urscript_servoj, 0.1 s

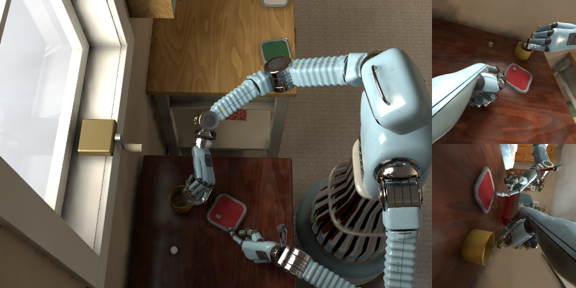R joints 66 29 -50 64 -64 46 51, 646 112 843, 73 37 -58, -46 89 -2, 0, tips 17 72 127, 17 104 128, 7 68 76, -10 63 66, -21 61 58. L joints -2 61 0 124 71 -55 64, 436 209 809, -21 -79 -58, -88 -9 46, 0, tips 34 -119 85, 32 -167 127, 6 -63 69, -9 -58 63, -21 -58 57. Torso joints 311. Camera 495 673 2424, 4 -43 -90, -100 -4 -3
servoj([1.1494, 0.4986, -0.8676, 1.1125, -1.1174, 0.8020, 0.8961]) # right
rq_move(255) # right
set_thumb([0.017, 0.072, 0.127]) # right
set_index([0.017, 0.104, 0.128]) # right
set_middle([0.007, 0.068, 0.076]) # right
set_ring([-0.010, 0.063, 0.066]) # right
set_little([-0.021, 0.061, 0.058]) # right
servoj([-0.0347, 1.0645, 0.0074, 2.1716, 1.2340, -0.9513, 1.1231]) # left
rq_move(255) # left
set_thumb([0.034, -0.119, 0.085]) # left
set_index([0.032, -0.167, 0.127]) # left
set_middle([0.006, -0.063, 0.069]) # left
set_ring([-0.009, -0.058, 0.063]) # left
set_little([-0.021, -0.058, 0.057]) # left
set_torso([0.311])

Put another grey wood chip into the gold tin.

servoj([1.1611, 0.4796, -0.8767, 1.0569, -1.1366, 0.7424, 0.9347]) # right
set_thumb([0.016, 0.075, 0.126]) # right
set_index([0.017, 0.100, 0.127]) # right
set_middle([0.008, 0.068, 0.075]) # right
set_little([-0.021, 0.061, 0.059]) # right
servoj([-0.0265, 1.0677, 0.0008, 2.1662, 1.2386, -0.9638, 1.1303]) # left
set_thumb([0.035, -0.119, 0.085]) # left
set_index([0.030, -0.167, 0.127]) # left
